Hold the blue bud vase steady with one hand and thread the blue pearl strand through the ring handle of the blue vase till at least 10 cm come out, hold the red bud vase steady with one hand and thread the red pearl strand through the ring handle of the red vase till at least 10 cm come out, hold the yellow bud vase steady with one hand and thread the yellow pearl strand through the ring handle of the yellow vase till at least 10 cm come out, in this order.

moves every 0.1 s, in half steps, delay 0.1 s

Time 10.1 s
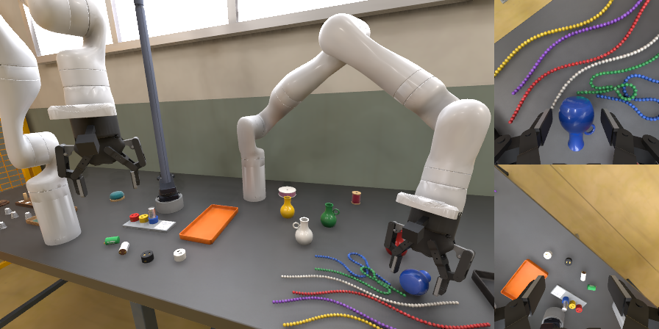C516 R430543361500600500406500465085e372426400 L581593345476596485447500585069e564468408

L501500502485500526500
L500498500482500532500
L503500501478498534500
L500500500478498534500
L501500502481500531500
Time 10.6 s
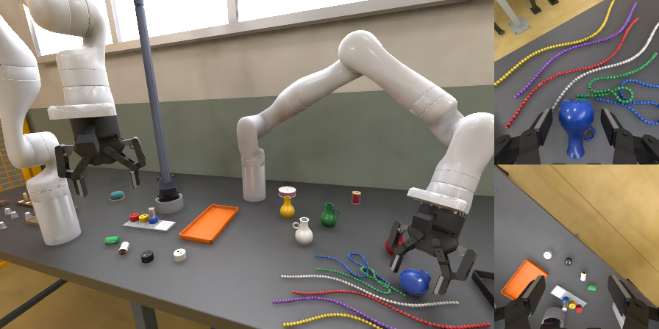C516 R430543361500600500406500465085e372426400 L581593345454584471447500585069e580477418

L500500500484500527500
L502500499487500521500
L500500500490500513500
hold
hold
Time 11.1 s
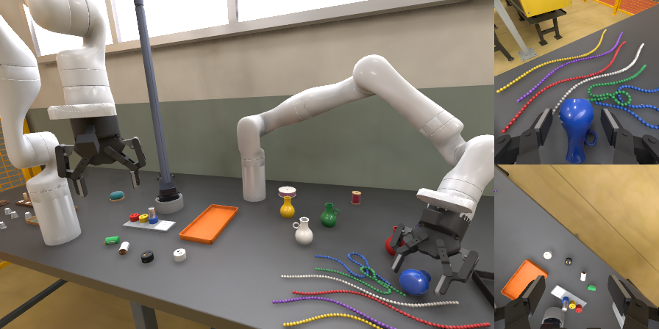C516 R430543361500600500406500465085e372426400 L581593346438568461447500585069e592490425

L500500500
hold
L500500500500500500460
L500500500500500500460
L500500500500500500460
hold
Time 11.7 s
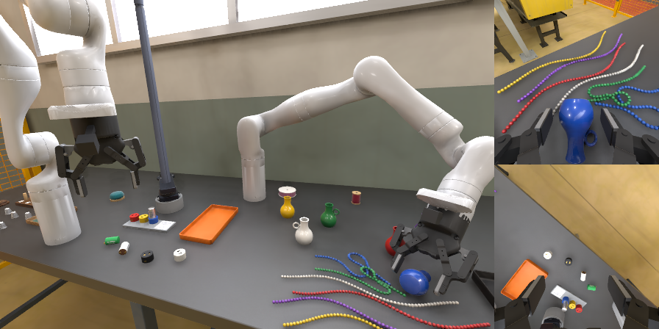C516 R430543361500600500406500465085e372426400 L581593346437567460447500585062e593491425

L500500500500500500460
L500500500500500500490
L500500500500500500490
L500496500500500500490
L500490500502500499500
L500484500504500494500
L500482500507502486500
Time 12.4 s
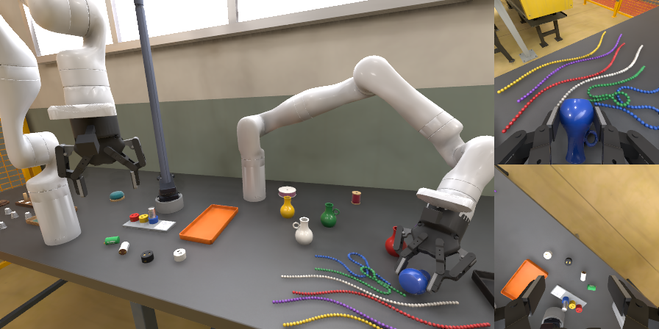C516 R430543361500600500406500465085e372426400 L581592346437567460446500584048e592490425

L499482503510504478500
L499486503513504470500
L502488504515504465500e437428476
L500492504518504461500e428432471
L502494505518504461500
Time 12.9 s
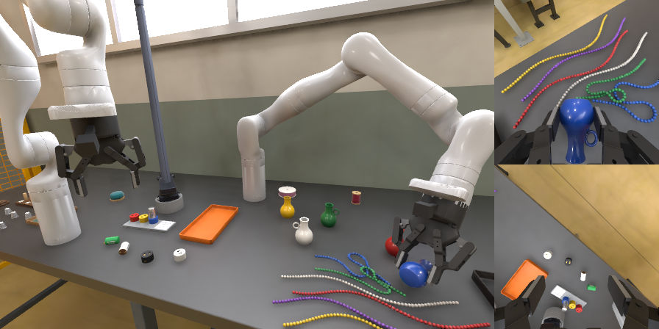C516 R430543361500600500406500465085e372426400 L581589346454583469449503586048e581474421

L499494503517504460500
L500496504519504459500
L499496503520504461500
L502498504518504461500
L500498504517504460500
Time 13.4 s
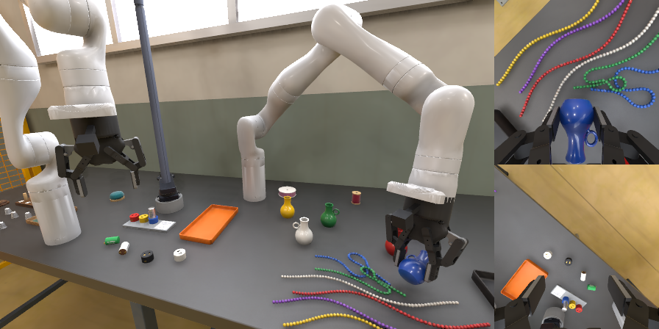C516 R430543361500600500406500465085e372426400 L581588348487598486454506589048e557461410

L500500504519504459500
L499500503519506459500
L500502504519506459500
L500506504519504459500
L500506504519504459500
